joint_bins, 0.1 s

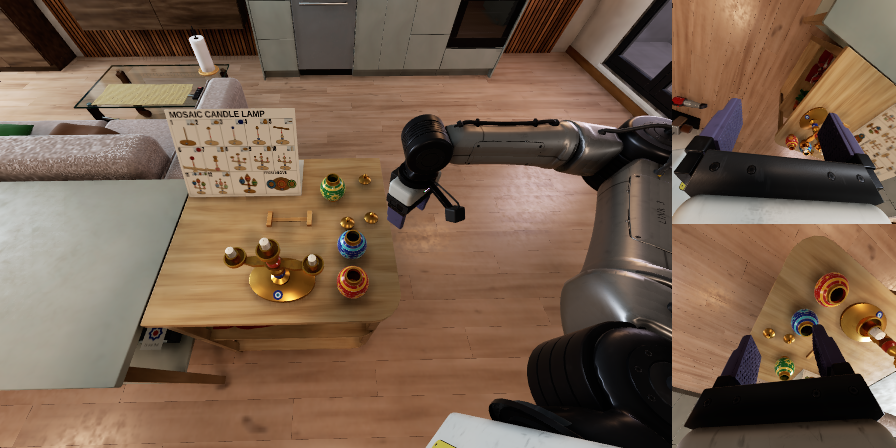R joints 86 82 -87 130 92 -92 48, 353 -381 298, -8 0 -100, 0 100 0, 65. L joints 116 64 -96 119 108 -99 124, 420 310 445, 0 0 -100, 93 -36 0, 94. Torso joints 398. Base. Camera 212 -46 754, 40 -36 -84, -66 -75 0

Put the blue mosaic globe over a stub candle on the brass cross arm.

133 121 119 119 134 128 135 178 129 128 129 127 129 127 128 255 125 128 128 128
